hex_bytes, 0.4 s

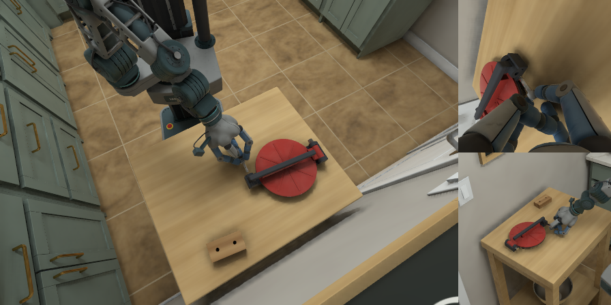R 23 625 236, 48 78 -41, -15 53 83, 0, tips 0 28 121, 14 0 157, 0 28 158, -15 0 157. Camera 662, -2 93 38, 100 2 0

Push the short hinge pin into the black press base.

7FB7A28388407F3811FFF800800800800800800800800800800800800
